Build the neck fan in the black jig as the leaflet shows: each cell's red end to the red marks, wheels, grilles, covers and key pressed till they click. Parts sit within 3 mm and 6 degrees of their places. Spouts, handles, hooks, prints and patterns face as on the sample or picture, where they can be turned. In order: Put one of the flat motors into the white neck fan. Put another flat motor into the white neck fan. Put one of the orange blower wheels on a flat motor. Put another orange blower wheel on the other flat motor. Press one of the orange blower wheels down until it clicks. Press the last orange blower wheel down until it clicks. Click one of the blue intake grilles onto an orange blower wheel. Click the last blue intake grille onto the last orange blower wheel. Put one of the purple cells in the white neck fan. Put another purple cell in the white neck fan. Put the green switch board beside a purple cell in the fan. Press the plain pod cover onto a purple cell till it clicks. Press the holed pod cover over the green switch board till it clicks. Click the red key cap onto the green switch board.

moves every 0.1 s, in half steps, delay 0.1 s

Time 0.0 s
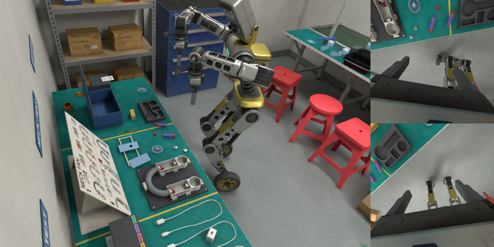C541 R507684601500600500496500600110e524640670 L526684510500600500496500600110e594637488

hold
B504500504
B514500514
B527501529
L497502497 B541502542
R497502497 B551502553
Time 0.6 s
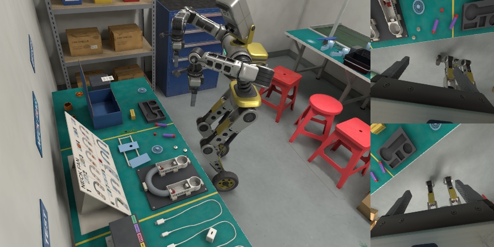C541 R500684594500600500491500600110e516640666 L524684505500600500490500600110e594637487

B559503561
L500500500 B563504565
R500500497 B563504566
L501502498 B560503563
B554503557
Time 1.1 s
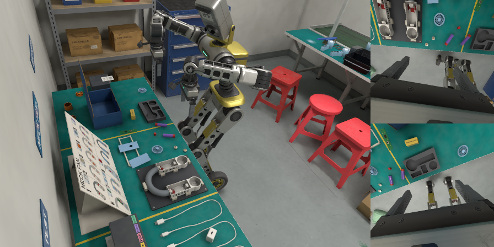C541 R475684565500600500468500595110e476640640 L519684484500600500468500595110e591637482

B545502547
B533502535
L502498501 B520501521
R502498504 L500498503
hold
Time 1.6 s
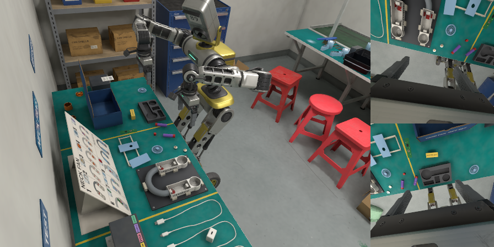C541 R464684545500600500456500590110e451640616 L518685471500600500455500590110e590637479

L500498503
hold
hold
hold
hold
L502524504500500500481
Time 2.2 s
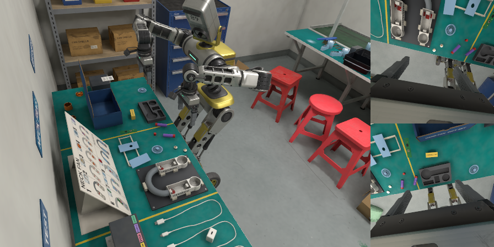C541 R464684546500600500456500590110e451640616 L518684471500600500456500590110e590637479

L505550507500500500461
L505578510
L508596512500500500481
L508608515
L508608515500500500480
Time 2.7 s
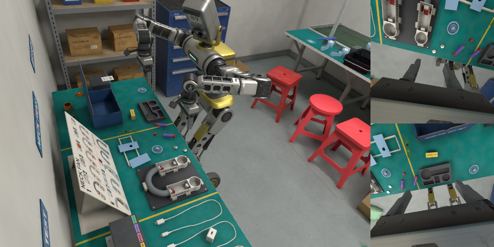C541 R464684546500600500456500590110e451640616 L520700473500600500456500590052e591645476

L508608515
L508606515
L507594514
L505576510e500528494
L503552505e493508496
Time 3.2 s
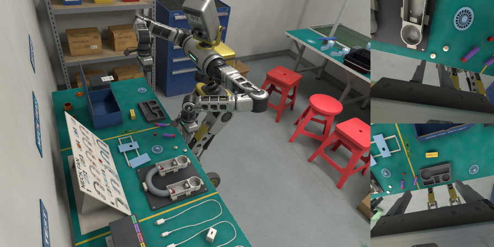C541 R464684546500600500456500590110e451640616 L522728477501600500456500590032e592659473

L502532504e497496497
L499516502e494494498
L499508502e498500499
L498502499
hold
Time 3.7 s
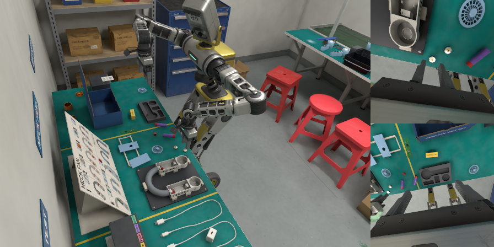C541 R464684546500600500456500590110e451640616 L522736478500600500456500590032e590660472

hold
hold
L500524500500500503500
L500546500
L500544500
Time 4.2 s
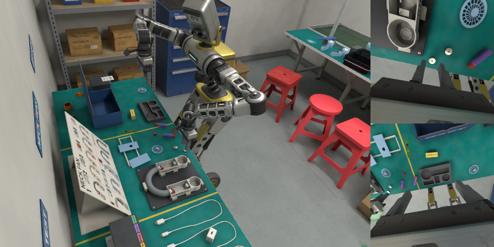C541 R464684546500600500456500590110e451640616 L522740478499600500456500590032e590660472

L500528500
L500514500
L500508500
L500506500
hold
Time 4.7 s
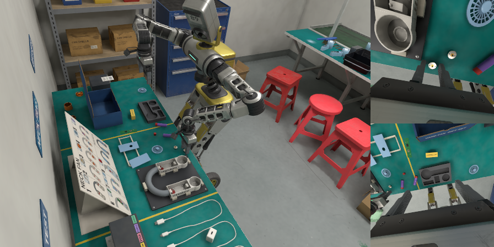C541 R464684546500600500456500590110e451640616 L522745478499600500456500590032e588660471

hold
L498500499500500500479
hold
L500500500
hold
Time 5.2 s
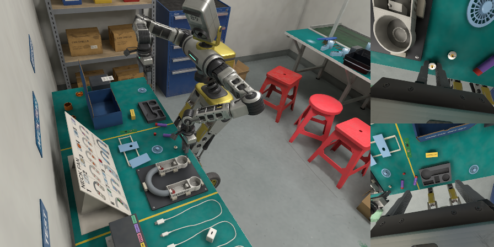C541 R464684546500600500456500590110e451640616 L522746478499600500456500590018e587659471

hold
L500500500500500500492
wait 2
L500484500
L501468498
L504456490e517496507
L504450480e506462508
L506448466
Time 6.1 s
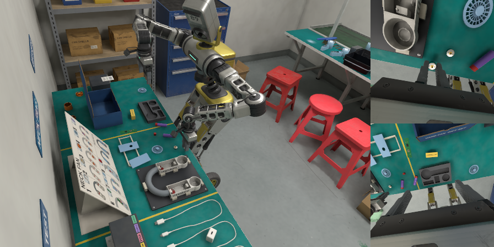C541 R464684546500600500456500590110e451640616 L522740477499600500456499590018e591661472

L512458441
L519470415
L521484401
L520494398
L520500398
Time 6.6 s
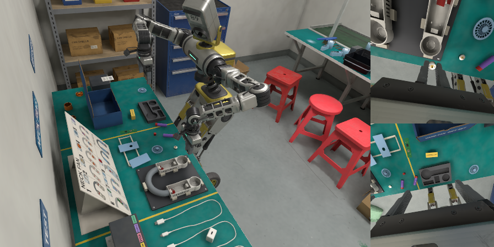C541 R464684546500600500456500590110e451640616 L526730460499600501456499590018e593652475

L518500398e492534491
L518502404e488536489
L518504410e475510489
L515510423
L510516437
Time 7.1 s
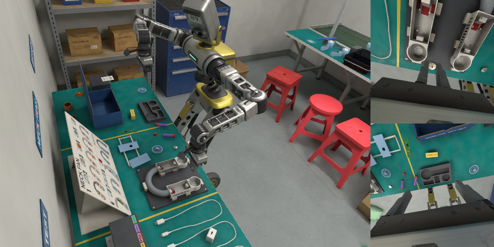C541 R464684546500600500456500590110e451640616 L531731434499600501455499590018e590658472

L505522461
L502520483
L500514494
L500508500
hold
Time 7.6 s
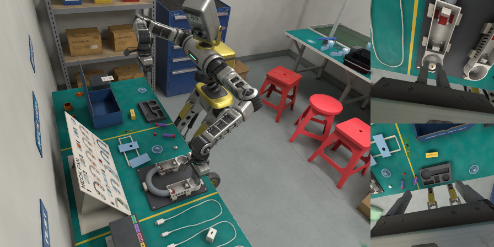C541 R464684546500600500456500590110e451640616 L533735425499600500456499590018e583656470

hold
L500500500
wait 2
L500510500498500499500
L502520501
L500524503
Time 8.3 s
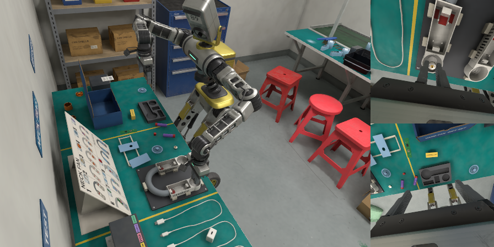C541 R464684546500600500456500590110e451640616 L533736425500600500456500590018e583656470

L499524502
L500518500
L501514498
L500512500
L500510500
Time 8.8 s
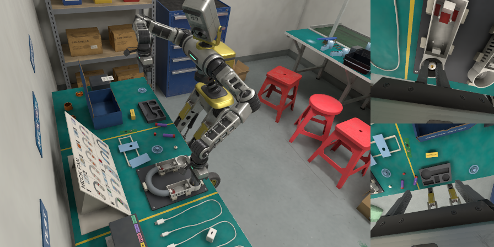C541 R464684546500600500456500590110e451640616 L533742425500600500456500590018e581657470

L500510500
L500512500
L500516500
L501516498
L501518498
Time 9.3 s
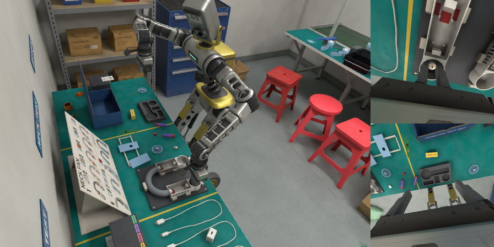C541 R464684546500600500456500590110e451640616 L533743425500600499456500590018e580657469

hold
hold
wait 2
L501508498
L501500498500500500510
L500500500500500500504
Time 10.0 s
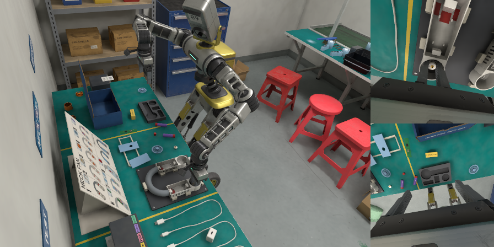C541 R464684546500600500456500590110e451640616 L533743425500600500456500590018e580657469

L502498501
hold
L500496500
L500486500
L500474500
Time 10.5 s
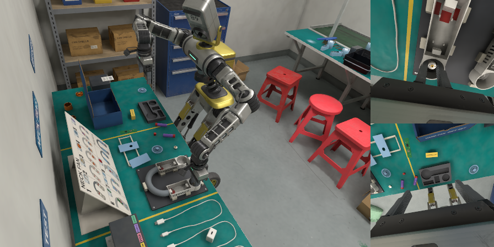C541 R464684546500600500456500590110e451640616 L533743425500600500456500590022e581657470

L500460500
L498452506
L485456535
L473466570
L465482589
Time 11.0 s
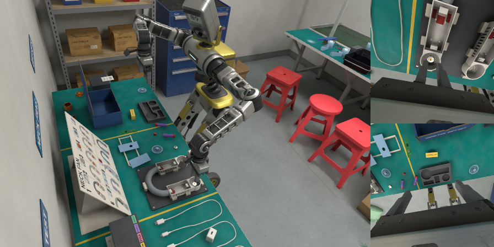C541 R464684546500600500456500590110e451640616 L532733428500600500456500590022e586656471

L461496596501500498510e507492504
L462504597e497478503
L461502599e489476501
L461502599e477474499
L461502599e469464499
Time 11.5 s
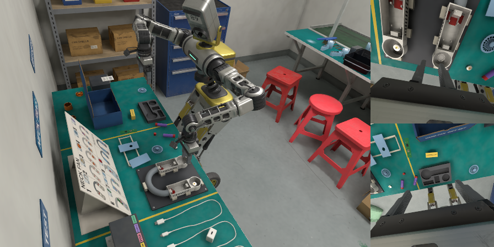C541 R464684546500600500456500590110e451640616 L521731453501600499456501590032e587654472

L462504597e457460500
L463506593e450464499
L468512579
L473518561
L484522536
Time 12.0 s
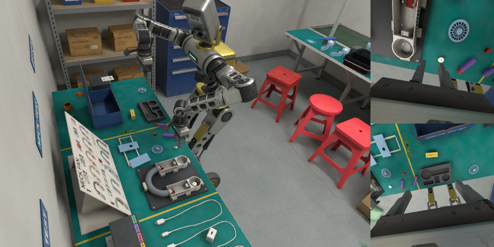C541 R464684546500600500456500590110e451640616 L512732477501600499456501590032e576644472

L494520516
L497512503
L497506500
L498502499
L500502500
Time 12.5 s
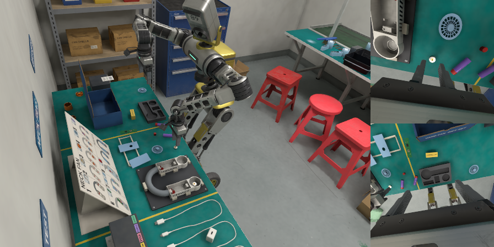C541 R464684546500600500456500590110e451640616 L510736482500600500456500590032e570643472

hold
hold
hold
L502524501
L503544500
L501542498
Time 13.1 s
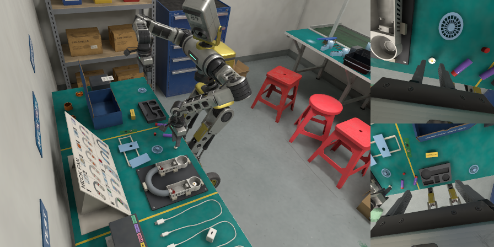C541 R464684546500600500456500590110e451640616 L510740482500600500456500590032e569644471

L500526500
L500514500
L500508500
L500506500
hold
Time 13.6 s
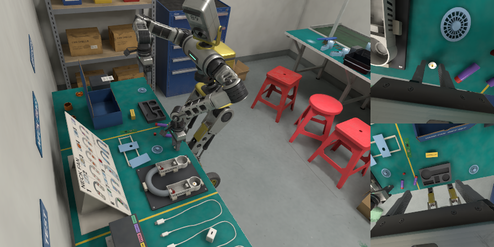C541 R464684546500600500456500590110e451640616 L510745482500600500456500590032e565646471

hold
L500500500500500500478
hold
hold
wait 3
L500484500
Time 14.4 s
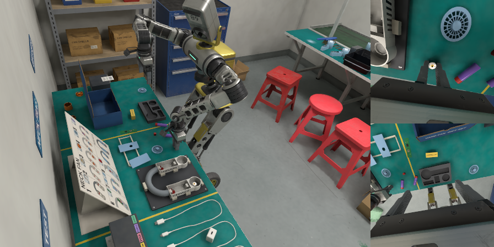C541 R464684546500600500456500590110e451640616 L510746482500600500456500590018e565646471

L500466497
L504446490
L508436475
L517444451500500500500
L525462426
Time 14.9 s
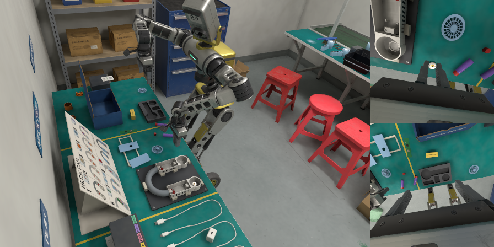C541 R464684546500600500456500590110e451640616 L511735480500600500456500590018e573644472

L530482414
L529498416
L524512430
L518520446
L511522470
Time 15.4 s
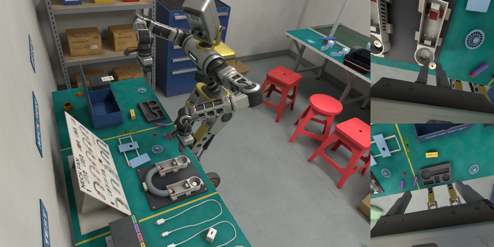C541 R464684546500600500456500590110e451640616 L518731460500600501456499590018e584651472

L502518489
L498512499
L498506499
hold
hold
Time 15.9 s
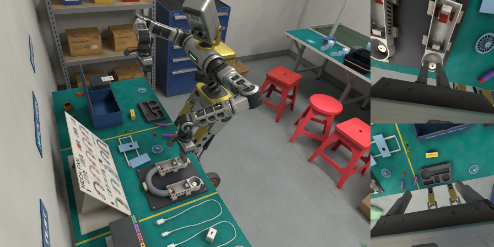C541 R464684546500600500456500590110e451640616 L519735456500600500456500590018e583652471

hold
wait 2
L499510502
L499522502
L500526500
L500524500
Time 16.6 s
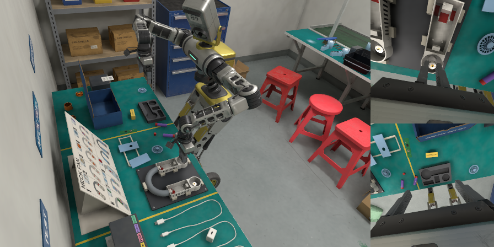C541 R464684546500600500456500590110e451640616 L519738456500600500456500590018e582652471

L500518500
L498514499
L498510499
L500510500
L500510500
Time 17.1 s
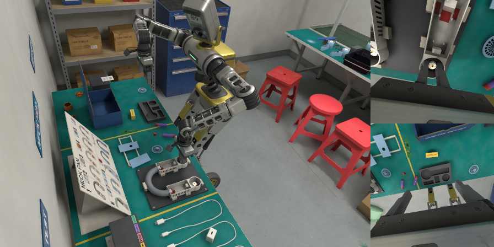C541 R464684546500600500456500590110e451640616 L518742456500600500456500590018e580653470

L502512501
L502514501
L502516501
hold
hold
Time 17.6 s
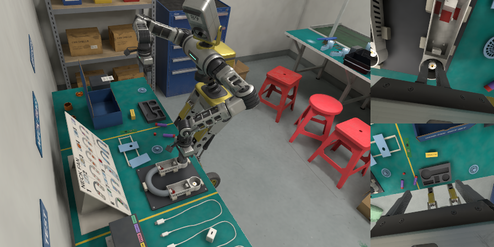C541 R464684546500600500456500590110e451640616 L518743456500600499456501590018e579652470

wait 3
L502508501
L502502501502500501510
L502500501502500501504
hold
L502498501
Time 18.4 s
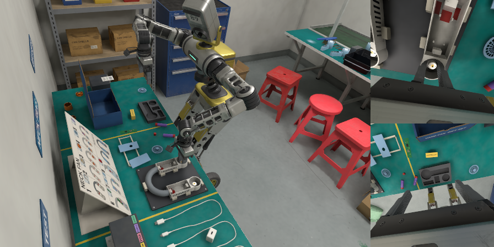C541 R464684546500600500456500590110e451640616 L518743456500600500456500590022e580653470

L500496500
L500486500
L500474500
L500460500
L500446500
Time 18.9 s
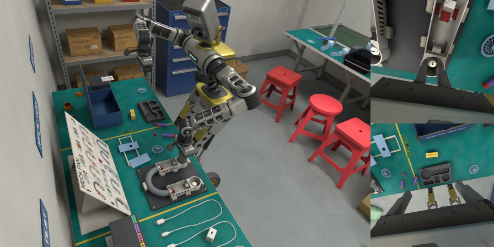C541 R464684546500600500456500590110e451640616 L519740456500600500456500590022e582653471

L497422503500504500500
L495404506500510500516
L493404508501512498500
L495420506500510497515
L495442503
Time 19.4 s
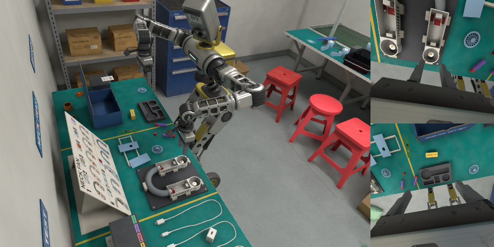C541 R464684546500600500456500590110e451640616 L518719457499600500461500592038e587650473

L497464503500504500500
L499482502
hold
hold
hold
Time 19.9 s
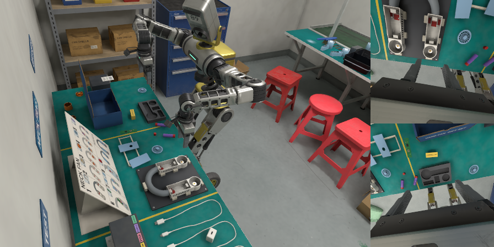C541 R464684546500600500456500590110e451640616 L517710458500600500464500593054e587646474

B497500497
B490500489
B481500477
B471501464
R500500503 L499498502 B461502452
B453503443
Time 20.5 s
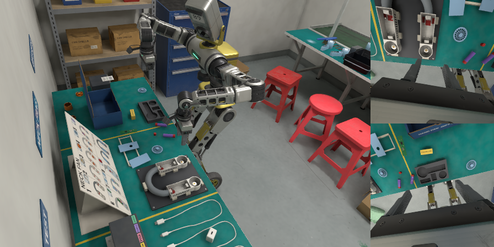C541 R467684555500600500462500592110e459640625 L515711463500600500470500595054e586646475

B447503435
R502498501 B442503429
B438504424
L499500502 B436505422
B437505422
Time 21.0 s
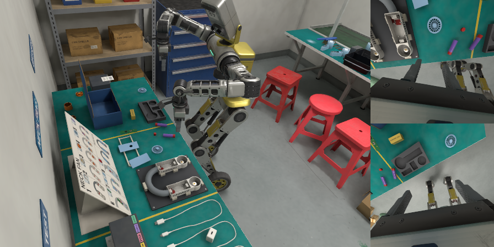C541 R487684586500600500485500599110e496640657 L510710486500600500494500600054e582646480

B439505424
B442504428
L501500498 B446503434
B453502442
B461502451
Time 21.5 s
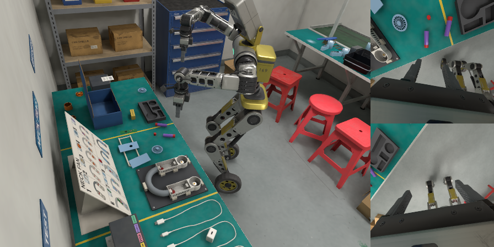C541 R517684614500600500513500599110e545640680 L512710511500600500521500598054e579646486

L498502499 B470502462
B479501474
R498502499 L500502497 B489500487
R497502497 L500502497 B500500494
B510500491
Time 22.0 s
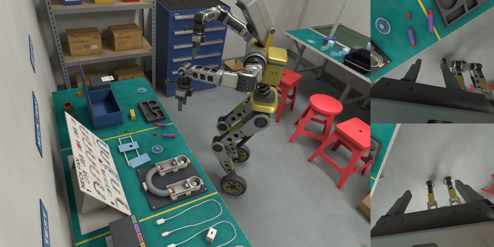C541 R533684624500600500525500597110e569640686 L515710522500600500533500594054e579646489

B520499481
L497500503 B529499469
R499500504 B538499459
B545498451
B552497444
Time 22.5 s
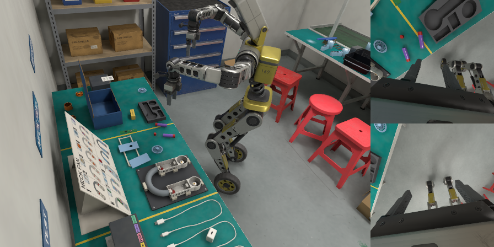C541 R524684635500600500533500594110e564640694 L497710536500600500541500591054e558646497

L499500504 B558496437
R500502503 B564496432
B567496428
B569495426
B570495425
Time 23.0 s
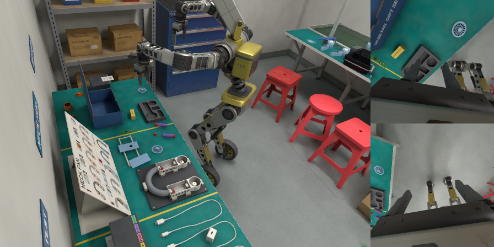C541 R504684672500600500554500584110e558640719 L455711581500600500561500579054e505646529

B570495425
B568495427
B565496430
B560496435
B555497441
